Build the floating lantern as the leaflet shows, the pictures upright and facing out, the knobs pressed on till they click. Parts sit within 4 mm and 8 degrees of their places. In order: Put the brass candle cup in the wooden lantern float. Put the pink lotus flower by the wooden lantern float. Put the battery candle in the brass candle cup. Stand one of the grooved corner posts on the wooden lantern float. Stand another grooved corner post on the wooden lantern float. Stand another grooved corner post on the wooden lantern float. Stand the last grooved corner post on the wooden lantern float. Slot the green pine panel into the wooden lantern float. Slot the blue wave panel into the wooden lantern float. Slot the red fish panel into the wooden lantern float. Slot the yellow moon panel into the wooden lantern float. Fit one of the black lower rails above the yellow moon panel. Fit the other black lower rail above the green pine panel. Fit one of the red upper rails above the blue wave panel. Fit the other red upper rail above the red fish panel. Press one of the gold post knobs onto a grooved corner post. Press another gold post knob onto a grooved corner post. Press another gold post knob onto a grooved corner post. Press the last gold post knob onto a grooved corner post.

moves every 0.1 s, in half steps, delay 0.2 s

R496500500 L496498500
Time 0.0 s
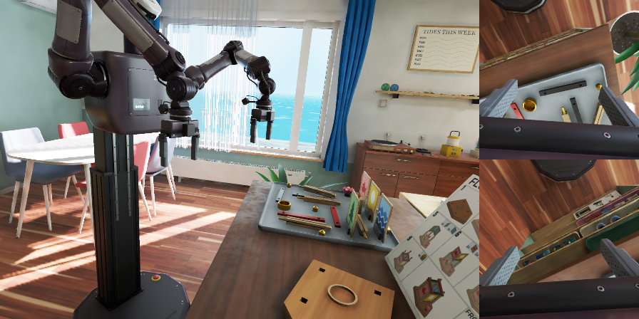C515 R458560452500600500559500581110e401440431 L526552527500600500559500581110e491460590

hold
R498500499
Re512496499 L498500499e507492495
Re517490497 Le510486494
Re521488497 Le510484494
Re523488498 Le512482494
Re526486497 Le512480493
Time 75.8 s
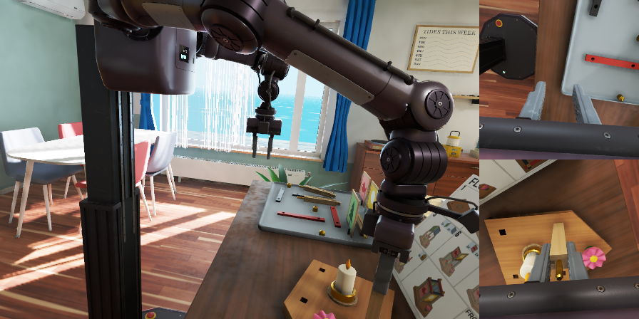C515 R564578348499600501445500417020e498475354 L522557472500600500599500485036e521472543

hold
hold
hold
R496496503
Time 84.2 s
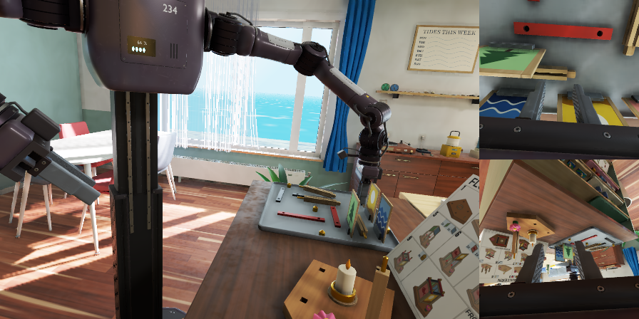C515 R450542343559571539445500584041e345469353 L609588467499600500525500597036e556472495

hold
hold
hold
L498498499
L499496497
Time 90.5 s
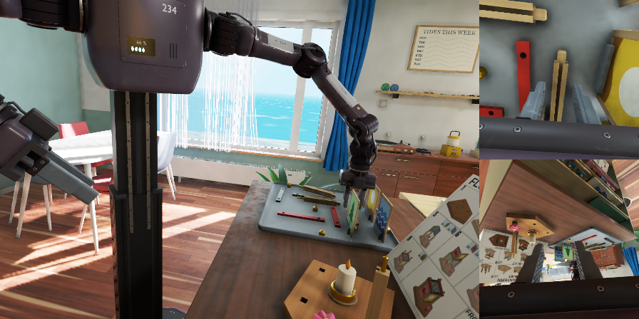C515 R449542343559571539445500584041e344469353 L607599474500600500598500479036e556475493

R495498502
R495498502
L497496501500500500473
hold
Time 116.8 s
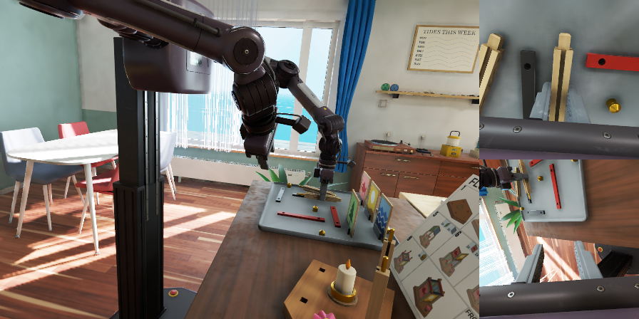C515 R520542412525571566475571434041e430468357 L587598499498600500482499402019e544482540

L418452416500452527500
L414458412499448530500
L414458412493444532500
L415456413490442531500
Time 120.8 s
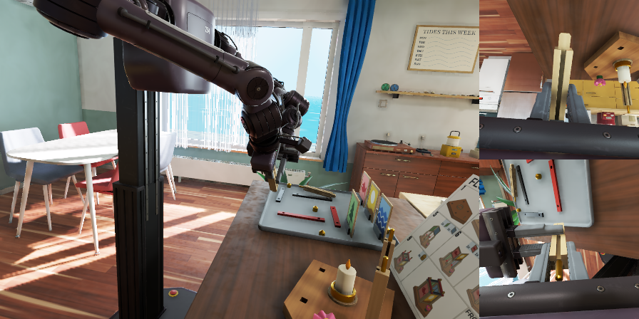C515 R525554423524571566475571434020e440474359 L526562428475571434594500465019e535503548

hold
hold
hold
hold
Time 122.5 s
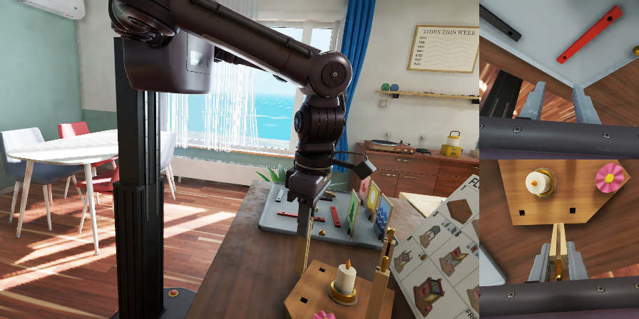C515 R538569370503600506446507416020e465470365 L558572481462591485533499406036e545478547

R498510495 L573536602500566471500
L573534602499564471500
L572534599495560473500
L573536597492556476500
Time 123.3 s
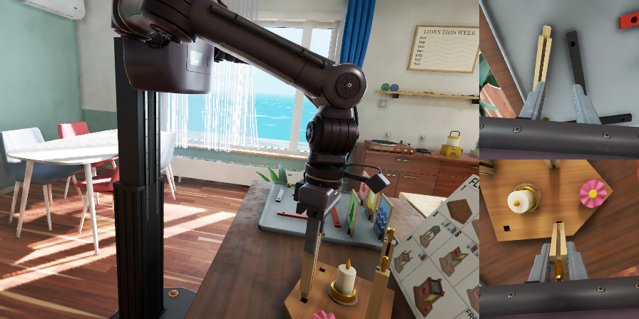C515 R539572365499600500445500417020e472472369 L591589523497600502445500416036e544472556

L501510507
hold
hold
hold
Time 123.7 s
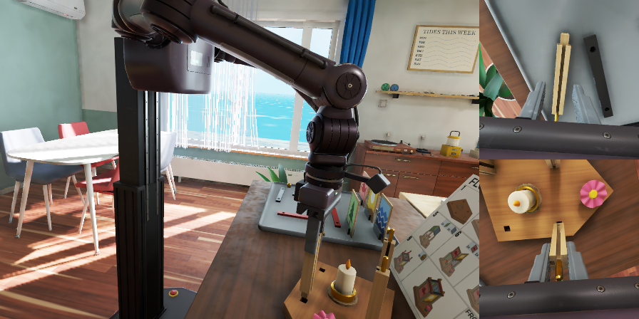C515 R539573365499600500445500417020e472472369 L595593528500600500439500420036e543475557

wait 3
L496498498
R496498500
hold
hold
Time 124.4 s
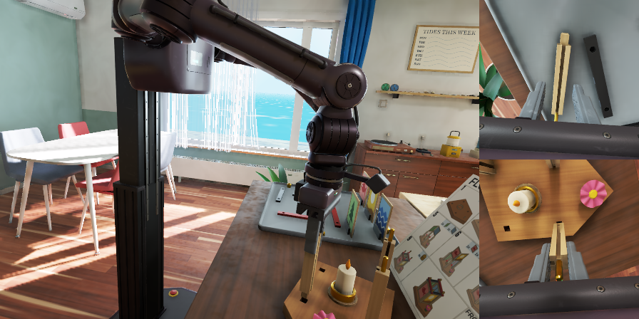C515 R539572365499600500445500417020e472472369 L594593528500600500440500420036e543475557

hold
R497500501
R497504501
R496508503
R496510500
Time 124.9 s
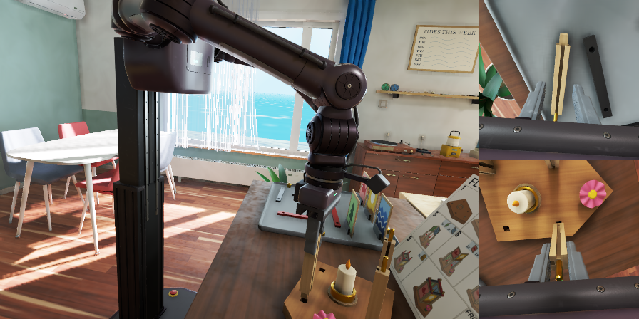C515 R539573364499600500445500417020e472472369 L594593527500600500440500420036e543475557

R496508500
R497508501
R497508501
R497508501
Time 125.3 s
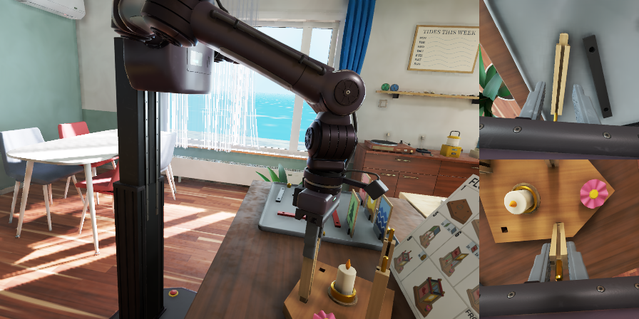C515 R539575364499600500445500417020e472473370 L594593527500600500440500420036e543475557

R497508501
R496508503
R496508503
R497508501
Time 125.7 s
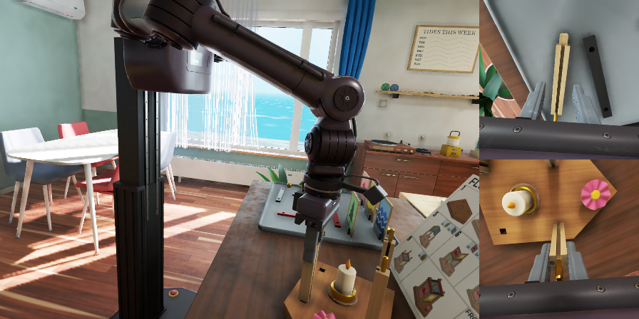C515 R539578365499600500445500417020e473475370 L594593527500600500440500420036e543475557

R496506500
R497498501
hold
hold
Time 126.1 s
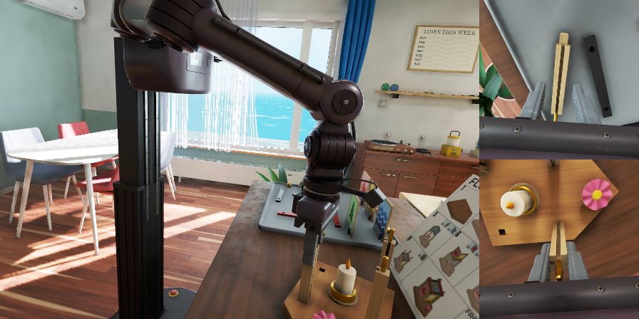C515 R539579365499600500445500417020e473475371 L594593528500600500440500420036e543475557

hold
hold
hold
R496498500500500500521 L496526500e497532483
L495554502e496554471
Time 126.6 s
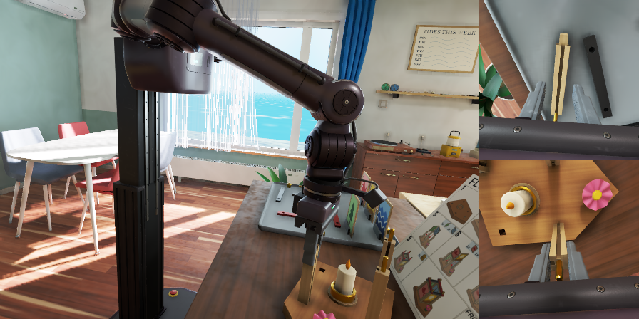C515 R539579365499600500445500417020e473475371 L594593527500600500440500420036e543475557

L492558503
L497544501
L497522501
L496506500
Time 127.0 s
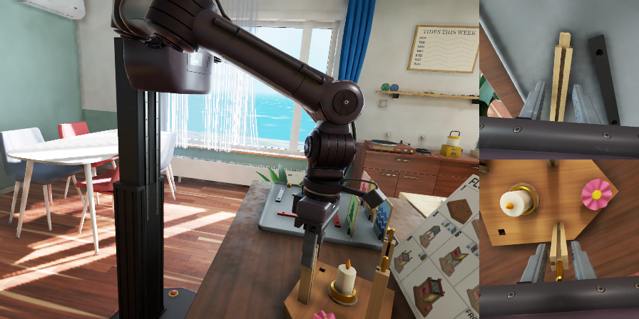C515 R539579364499600500445500417039e473475371 L594603527500600500440500420036e542483554

hold
L497498501500500500473
hold
hold
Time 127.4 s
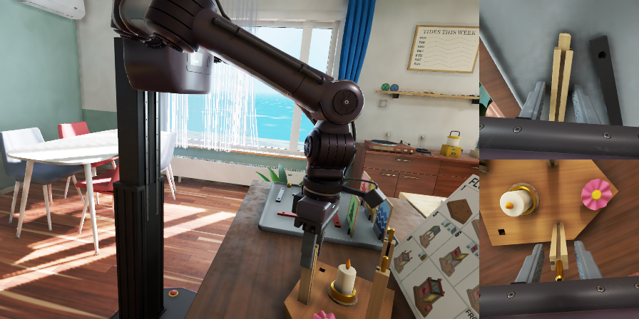C515 R539578364499600500445500417041e473475371 L594605527500600500440500420036e542485552

hold
hold
hold
hold
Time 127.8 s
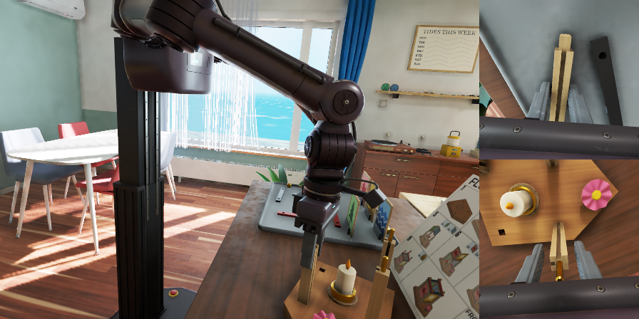C515 R539579364499600500445500417041e473475371 L594605527500600500440500420020e542485552

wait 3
R497482501 L496482503
R493464505503500499500 L493464497500498500500
R472444522513496491500 L475448473505484504500
R447430541527492482500 L454440449507470512500
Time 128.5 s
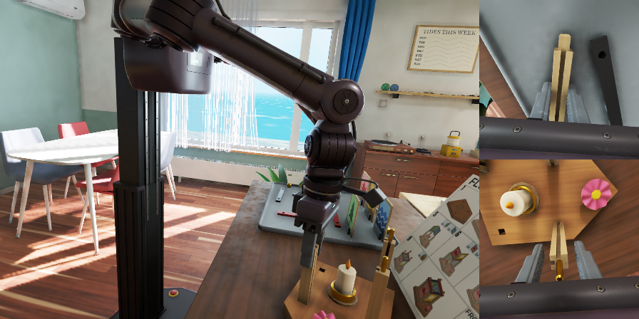C515 R539576364499600501445500417041e472473369 L594603528500600500440500420019e542482554

R428428558537488478500 L437444423508460515500
R423436578543486474500 L428456410509452518500
R436438596548486474500 L425466406508448521500
R454436609550484475500 L427470407504446524500
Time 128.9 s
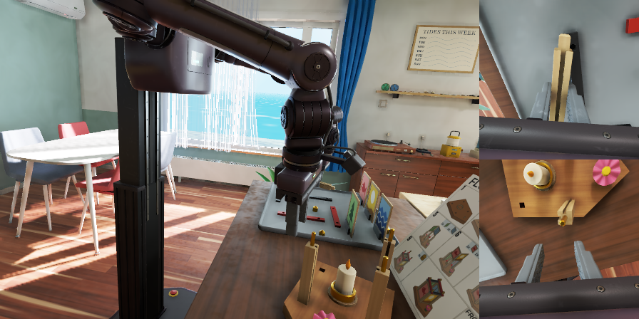C515 R530563373510598518451520415041e452469360 L586593517493600503457500410019e544479553

R477436618548484479500 L430470411501444525500
R491438620544486481500 L431468409499444526500e502510459
R500448602533490487500 L430468406497442525500e501504470
R502464574521494492500 L429466404495440524500e501510485
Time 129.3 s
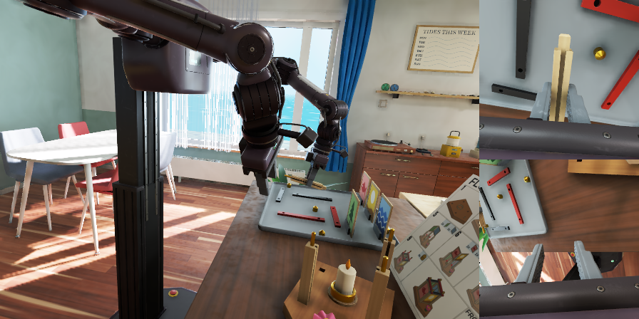C515 R519550395523582552467557424041e431469357 L570585496475597501497500400019e544481544

R499482539 L430466402491442524500
R498492514 L430466400487442523500
L433464404485442522500
L436464403484442519500
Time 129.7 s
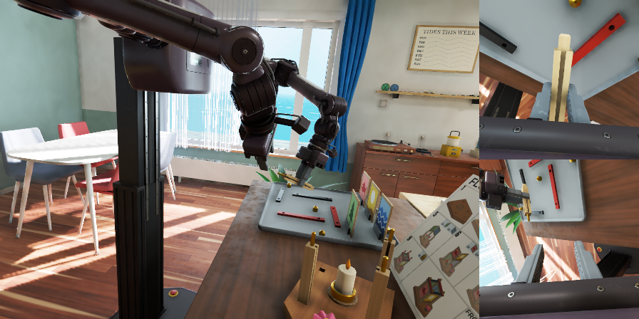C515 R520542411525571566475570434041e429469358 L553578471460589479546500411019e543486544

L438464402483444516500
L440464403481448516500
L440466403481452513500
L442468408482456509500
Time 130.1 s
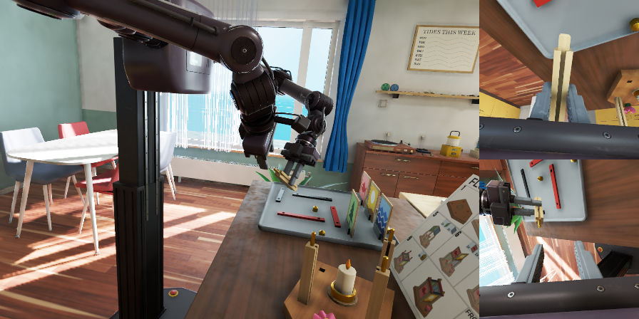C515 R520542411525571566475571434041e429469358 L539570449463580453579500438019e538496550

L453472427487466505500
L465478448492480503500
L482488473496492500500
hold
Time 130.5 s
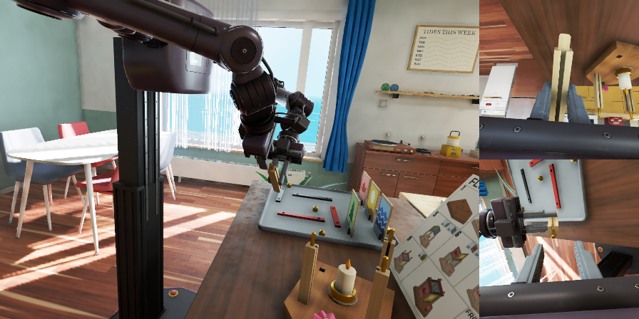C515 R520542411525571566475571434041e429469358 L527564430474572435593500463019e534504548

hold
hold
L498500504500500500500
hold
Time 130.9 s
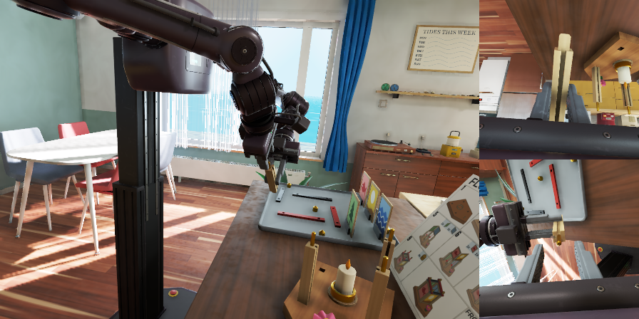C515 R520542411525571566475571434041e429469358 L526563428476571434594500465019e534504548

R502508510
R509524527500498500500
R514538540
R518544546e540516504
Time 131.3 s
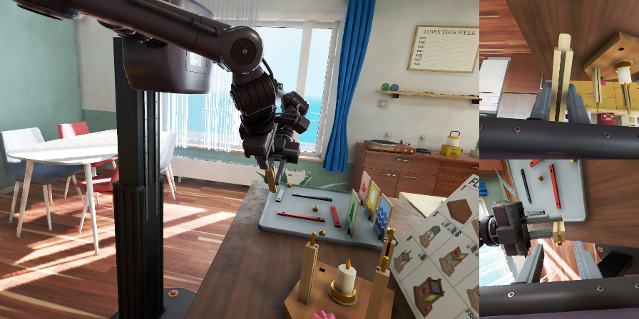C515 R520543412525571566475571434041e432470358 L526563428476571434594500465019e534505548

R515540543e540514504
R509530533
R503520521
hold
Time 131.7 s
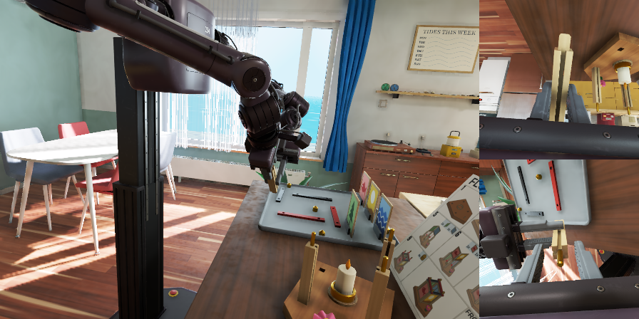C515 R524552420524571567475571434041e438473358 L526563428476571434594500465019e534504548

hold
hold
R498498504500500500468
hold
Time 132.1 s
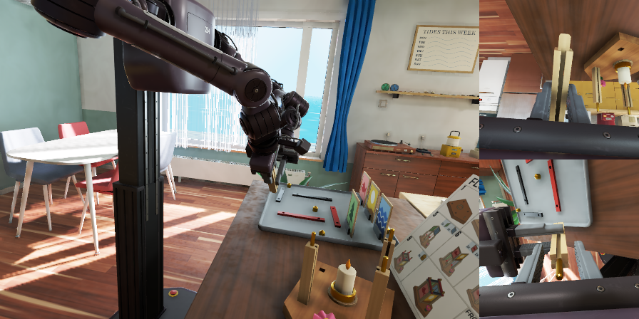C515 R524554423524571566475571434041e439474358 L526563428476571434594500465019e534504548

hold
hold
hold
hold
hold
